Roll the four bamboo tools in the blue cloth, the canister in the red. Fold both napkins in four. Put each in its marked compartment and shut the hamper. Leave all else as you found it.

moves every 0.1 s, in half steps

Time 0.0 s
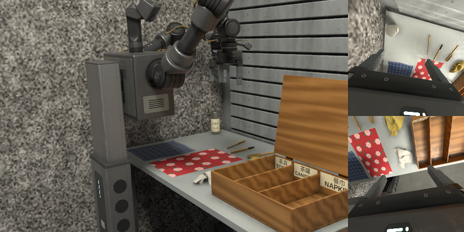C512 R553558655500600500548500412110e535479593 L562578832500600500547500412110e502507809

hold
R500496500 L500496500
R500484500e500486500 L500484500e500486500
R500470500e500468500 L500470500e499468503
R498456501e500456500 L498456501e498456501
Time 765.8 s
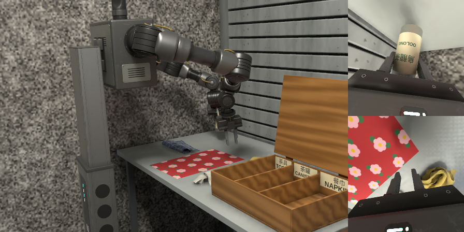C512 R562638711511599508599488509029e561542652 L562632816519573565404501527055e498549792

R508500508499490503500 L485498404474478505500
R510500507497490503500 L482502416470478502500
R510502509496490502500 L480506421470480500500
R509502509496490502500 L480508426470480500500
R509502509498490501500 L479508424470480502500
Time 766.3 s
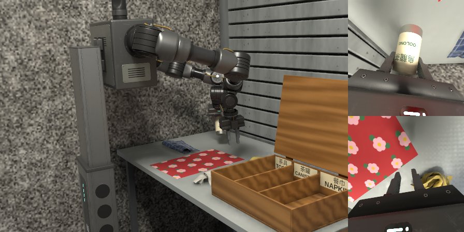C512 R565639714508599507598491518029e560541656 L558633794508588548400504508055e500551785

R510500507498490501500 L479506424470480502500
R510500507499490503500 L481506423470480500500e502502495
R510500509499488503500 L482506425470480500500e504492500
R510502509498488501500 L482504425468480501500e503492503
R510502507496490502500 L481504428468480501500e499496507
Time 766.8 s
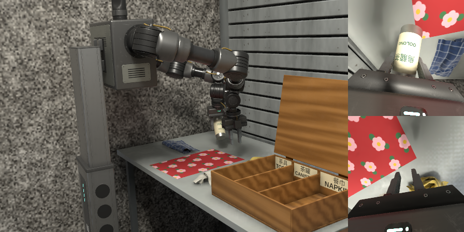C512 R567639715506600506596492527029e560540659 L554635777502596526400504492055e501551784

R508502508496490502500 L480504426470480500500e493496514
R509500509498490501500 L478506427469482499500e491502519
R510500507499490503500 L475508430470482496500e482506532
R510500507499490503500 L471510434468482492500e470510546
R509502509496490502500 L466510439469484490500e463514554
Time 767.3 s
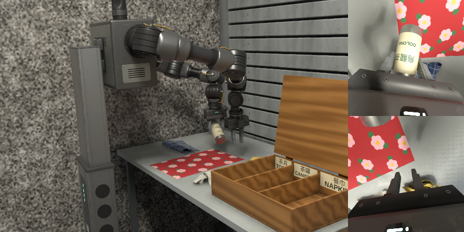C512 R570640717503600504593495537029e558539663 L548637756503600497404502473055e498552790

R509502509496490502500 L463512442469486490500e453528552
R509502509498490501500 L463514442468484488500e445542544
R510500509498490501500 L465512441468484488500
R510500507499490503500 L464512439468484488500e431560531
R510502507497490503500 L465512441468484488500e427564524
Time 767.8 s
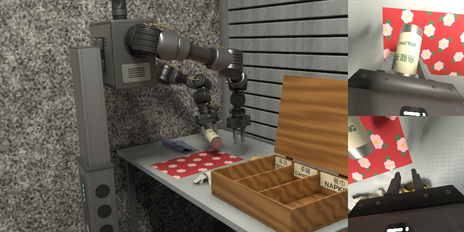C512 R572640720501600502589498545029e556539669 L539640741515595472409503459055e484562800

R510502507496490502500 L466514443468484488500
R508500508498490501500 L466520443470486487500
R507500506498490501500 L465534446473486488500
R506500504 L471550458478490490500
R505500502500496500500 L480560474489494494500
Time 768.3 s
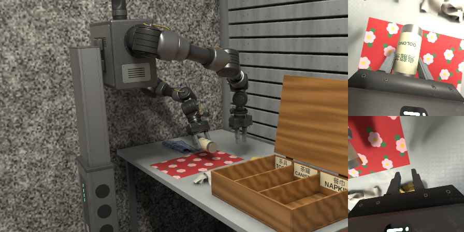C512 R574641721500600500585500552029e554539674 L531646728528584454414500449055e466577802

R503500501 L488556488
L493542494
L497522499499500498500
L498508501
hold
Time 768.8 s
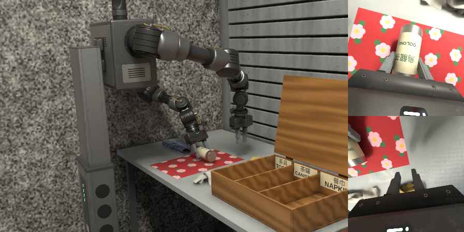C512 R575641722500600500585500553029e553539674 L529656726530582452415500447055e462582799

hold
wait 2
L500500500
L500502500
L499502498
L499502498
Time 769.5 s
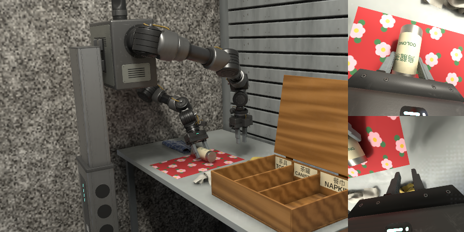C512 R575641722500600500585500553029e553539674 L529657726530582452415500447055e462582798

L500502500
L500502500
L500502500
L500502500
L500504500
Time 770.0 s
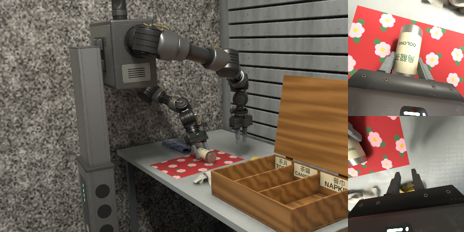C512 R575641722500600500585500553029e553539674 L529658726530582452415500447055e462582798

hold
L499502498
L499502498
hold
L498502501
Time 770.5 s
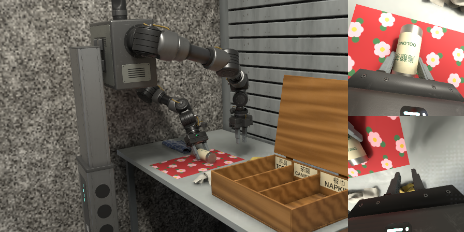C512 R575641722500600500585500553029e553539674 L529659726530582452415500447055e462582798

hold
hold
L500498500
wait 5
L499500498500500500515
L499502498
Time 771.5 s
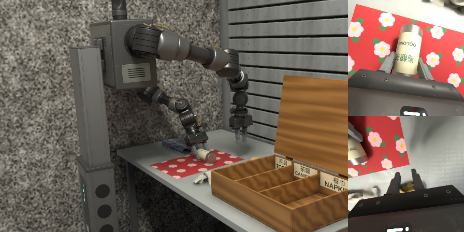C512 R575641722500600500585500553029e553539674 L529659726530582452415500447060e462582798

hold
hold
hold
hold
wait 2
L499480503
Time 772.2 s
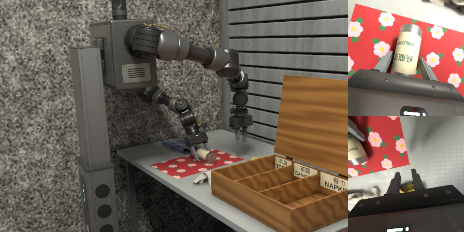C512 R575641722500600500585500553029e553539674 L529659726530582452415500447070e462583797

L497460508501500502500
L503440521504500505500
L509434531510500507500
R501504502 L521448541517500510500
R500510504 L528468549524500514500
